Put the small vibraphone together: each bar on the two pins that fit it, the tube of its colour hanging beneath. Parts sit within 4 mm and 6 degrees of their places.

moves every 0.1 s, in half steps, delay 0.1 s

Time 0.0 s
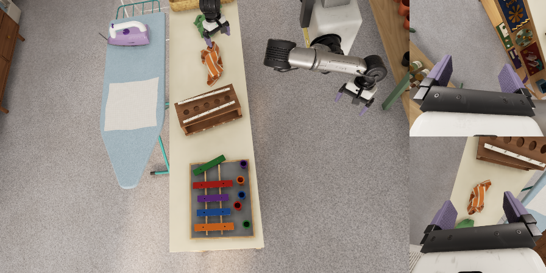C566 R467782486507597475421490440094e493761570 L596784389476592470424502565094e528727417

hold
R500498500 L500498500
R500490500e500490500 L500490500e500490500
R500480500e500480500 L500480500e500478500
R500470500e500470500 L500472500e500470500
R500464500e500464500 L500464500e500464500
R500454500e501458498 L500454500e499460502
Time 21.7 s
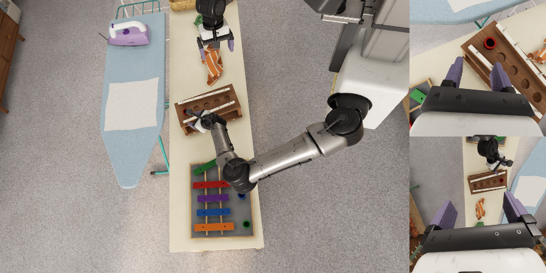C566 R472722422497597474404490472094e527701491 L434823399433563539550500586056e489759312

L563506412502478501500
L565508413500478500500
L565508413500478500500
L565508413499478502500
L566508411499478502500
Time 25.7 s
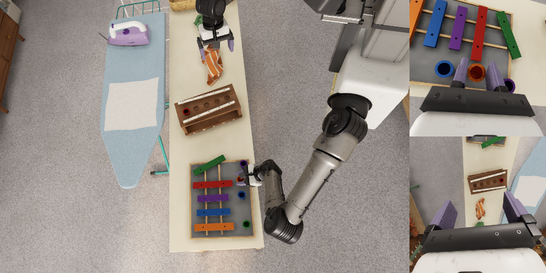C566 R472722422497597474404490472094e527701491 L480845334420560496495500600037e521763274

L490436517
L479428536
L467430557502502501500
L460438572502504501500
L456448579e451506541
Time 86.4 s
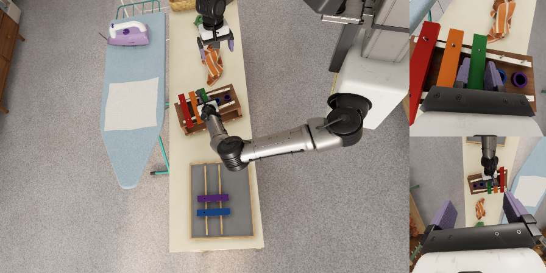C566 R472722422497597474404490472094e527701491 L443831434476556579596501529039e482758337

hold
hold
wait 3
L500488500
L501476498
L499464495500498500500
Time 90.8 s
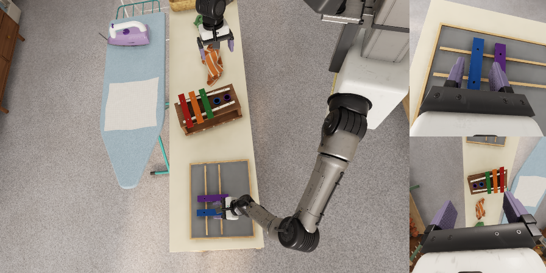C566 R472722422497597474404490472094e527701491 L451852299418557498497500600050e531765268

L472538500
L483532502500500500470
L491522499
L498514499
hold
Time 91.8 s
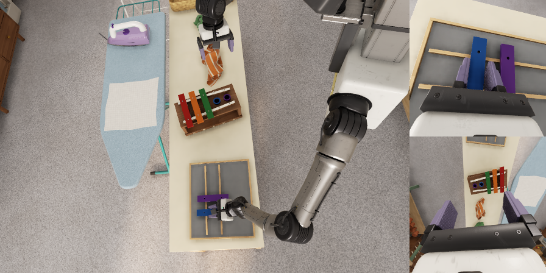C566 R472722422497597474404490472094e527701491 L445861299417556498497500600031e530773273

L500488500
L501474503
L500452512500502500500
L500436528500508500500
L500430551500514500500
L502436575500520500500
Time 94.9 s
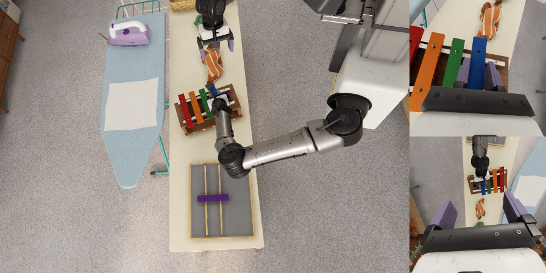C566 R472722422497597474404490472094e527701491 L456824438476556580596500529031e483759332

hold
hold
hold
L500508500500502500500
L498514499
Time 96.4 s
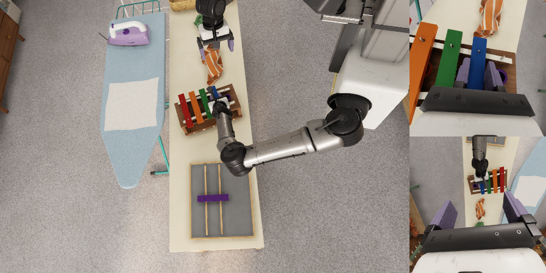C566 R472722422497597474404490472094e527701491 L456832438477556580596500528033e485764333

hold
hold
L500488500
L501476498
L499464495500498500500
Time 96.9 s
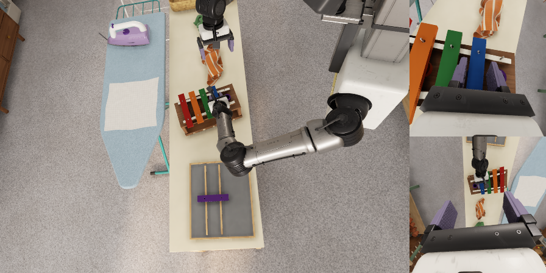C566 R472722422497597474404490472094e527701491 L456830438477556580596500528041e484762333

L498458487500496500500
L497466461500488500500
L495480432500480500509
L498494408500472500500e537532408
L495500397500468500500e548538403
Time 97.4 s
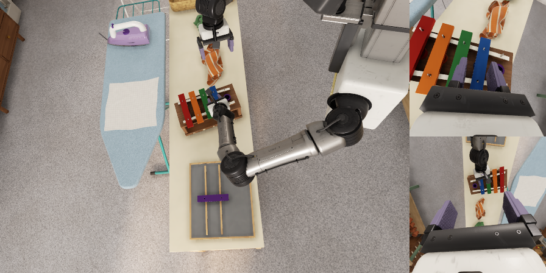C566 R472722422497597474405490472094e527701491 L455822424465556575591500542046e488762317

L495508393500466500500e553532406
L495510393500466500500e555526414
L495514393500466500500e557522422
L494516392500466500500e556518428
L495516393500466500500
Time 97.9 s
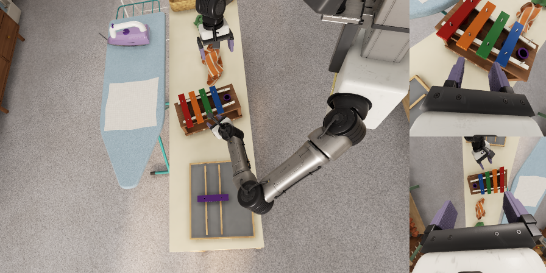C566 R472722422497597474404490472094e527701491 L454825395443556560573500569050e503768294

L495516393500466500500
L495518393500468500500
L495518393500468500500
L498518392500466500500
L498518392500466500500
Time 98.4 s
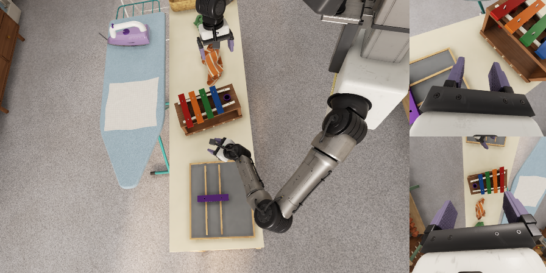C566 R472722422497597474404490472094e527701491 L453830365428557539548500588050e516767280

L498518392500466500500
L498520392500466500500
L497524394500468500500
L497530394500468500500
L499536395498468499500
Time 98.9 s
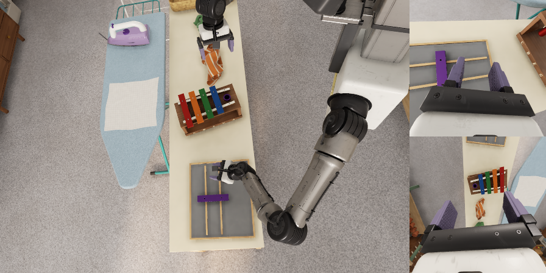C566 R472722422497597474404490472094e527701491 L452836335419557516518499598050e525763271

L500540401498468499500
L499546418500474500500
L500552440500482500500
L500544468500490500500
L501530487
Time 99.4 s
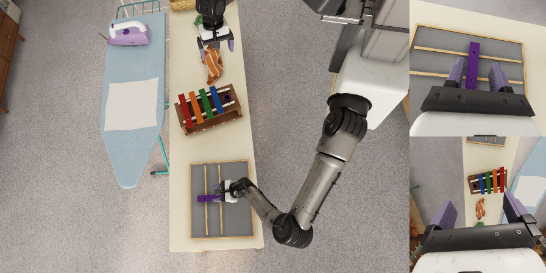C566 R472722422497597474404490472094e527701491 L452848316418557499498499600050e528766270

L501514498500498500500
hold
L500500500
hold
L498502499
L493506500
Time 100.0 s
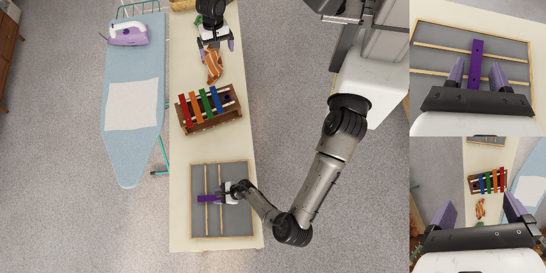C566 R472722422497597474404490472094e527701491 L452850316418557498497499600050e528768271

L486514501
L476526502
L469536501497500501500
L472536500
L482532499500500500470e488520521
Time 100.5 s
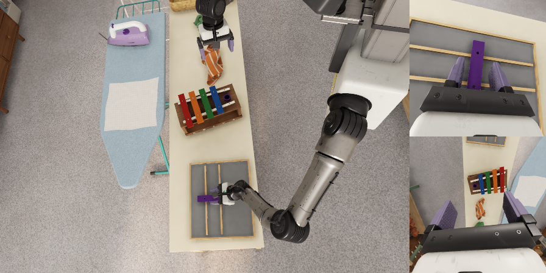C566 R472722422497597474404490472094e527701491 L446857316418557497497501600050e526774276

L492524498
L498514499
hold
hold
L500500500
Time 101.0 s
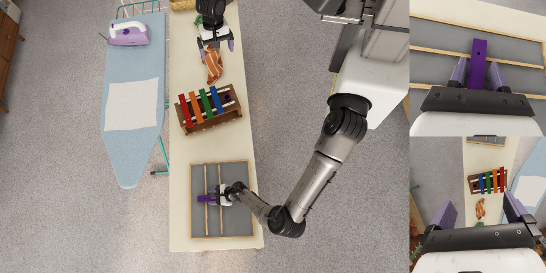C566 R472722422497597474404490472094e527701491 L445861316418557498497500600035e525776278

hold
hold
hold
L500488500
L501474503
L501452510500504500500
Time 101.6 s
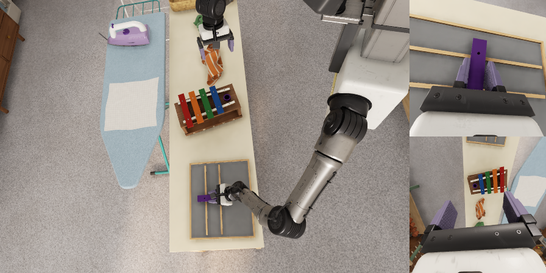C566 R472722422497597474404490472094e527701491 L445859316418557497497500600031e525774277

L502434524500508500500
L506428550500514500500
L511434576500522500500
L516444592500528500500
L517454598500530500500
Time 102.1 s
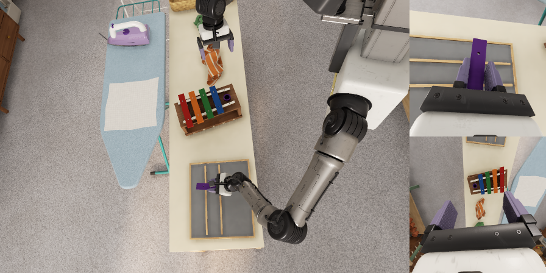C566 R472722422497597474404490472094e527701491 L448841332419557511513501599031e523766273

L517462602500530500500
L517464605502530501500
L517468605502532501500
L518474603500532500500
L519476606500532500500
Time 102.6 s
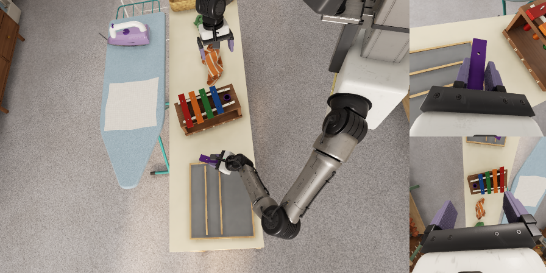C566 R472722422497597474404490472094e527701491 L453832360425557534541501591031e518768278

L520478609500532500500
L521480607500532500500e459506543
L521480607500532500500
L519482606500532500500
L521484607500532500500
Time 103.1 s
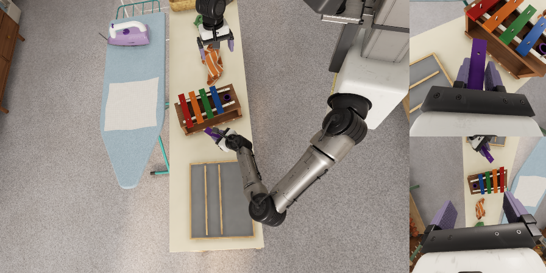C566 R472722422497597474404490472094e527701491 L458827389438557554567501574031e507770291

L523484608500532500500
L522484605501532498500
L522486605501532498500
L522486605500532500500
L524486606500532500500
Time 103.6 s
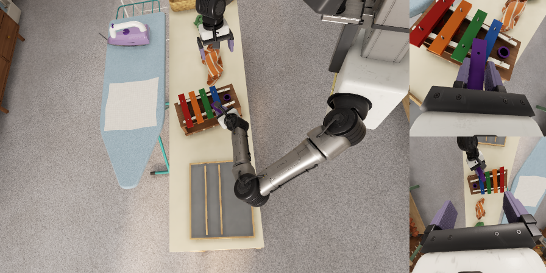C566 R472722422497597474404490472094e527701491 L464823419458557571586501551031e494769310

L523488604500532500500
L520498593500530500500
L516506576500524500500
L512514547500514500500
L507520520500506500500
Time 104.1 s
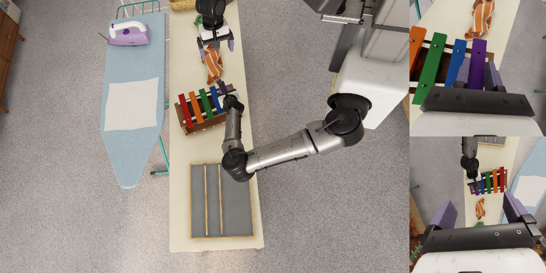C566 R472722422497597474404490472094e527701491 L469823441476557579596501529031e486765330

L502514504
L500504500
hold
hold
L500506500
L498514499
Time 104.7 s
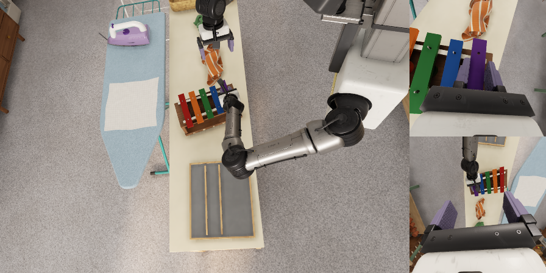C566 R472722422497597474404490472094e527701491 L470825442476557579596501528031e486766331

L498516499
L500514500
L500516500
L500518500502500501510
L501516498
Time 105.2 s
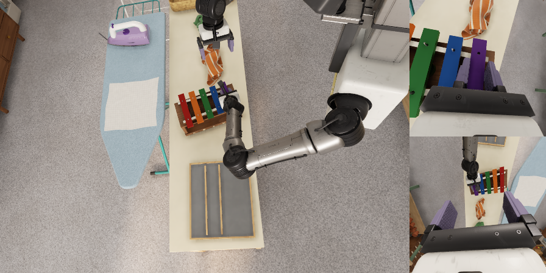C566 R472722422497597474404490472094e527701491 L469830442476557579596501528031e487770332

L501512498
hold
L500502500
hold
hold
hold
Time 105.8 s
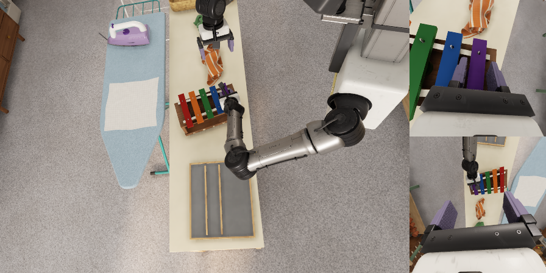C566 R472722422497597474404490472094e527701491 L469832442476556579596501528041e488771332

hold
L500488500
L500474500
L498450499
L500428496
L502418489
L505424484
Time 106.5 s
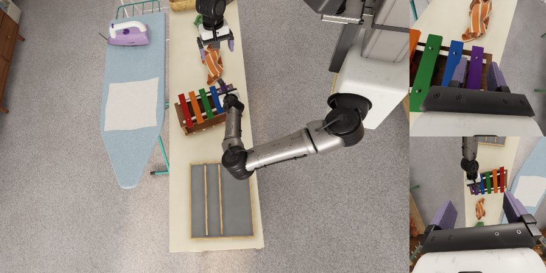C566 R472722422497597474404490472094e527701491 L470819441476556579596501529041e484760328

L506444485e492458479
L503466490e496476486
L502484497e499488495
Le499494497
hold
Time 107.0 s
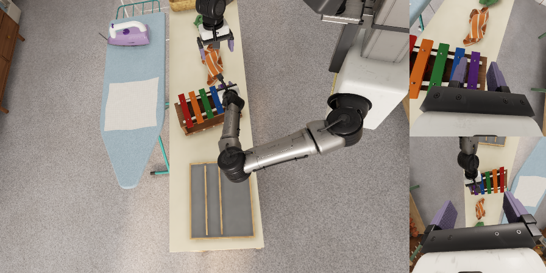C566 R472722422497597474405490472094e527701491 L470808438476556579596501528041e483753325

hold
hold
hold
L500500500
hold
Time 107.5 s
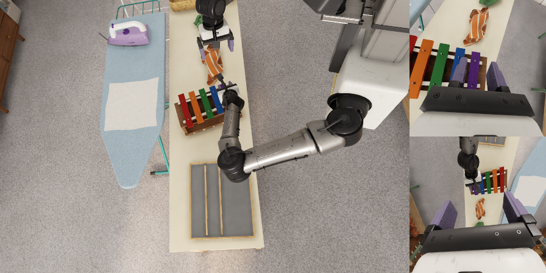C566 R472722422497597474404490472094e527701491 L470808438476556579596501528041e483753325

hold
hold
hold
hold
hold
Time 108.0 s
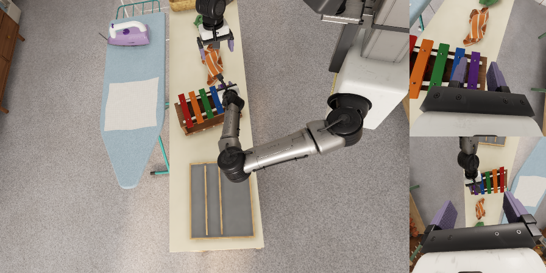C566 R472722422497597474404490472094e527701491 L470808438476556579596501528041e483753325

done
